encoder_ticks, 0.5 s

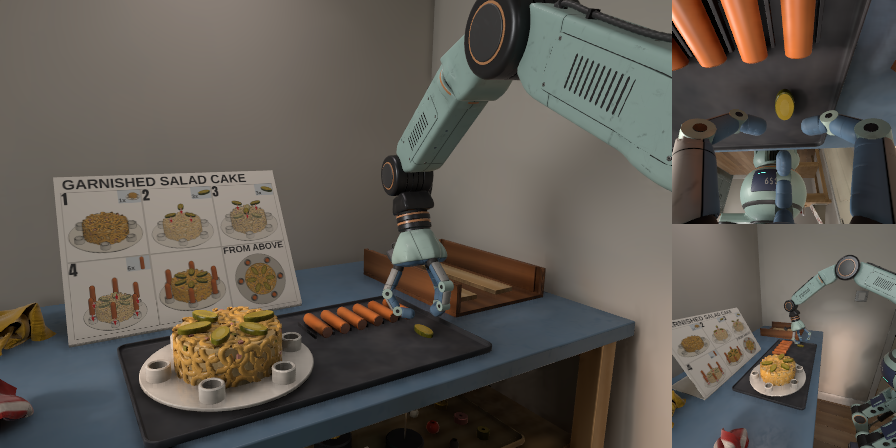R joints 12 49 72 0 71 114, 501 -117 40, -35 4 -94, -56 -81 17, 43, tips 0 -29 132, 25 15 133, -25 14 133. Torso joints 270. Base. Camera -111 423 352, 85 -49 -19, -50 -87 1
2182,2611,2862,2048,2859,3344,43,0,-29,132,25,15,133,-25,14,133,270,0,0,2048

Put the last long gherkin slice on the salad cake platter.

2185,2643,2864,2054,2822,3344,26,0,-22,130,16,9,129,-16,10,129,270,0,0,2048
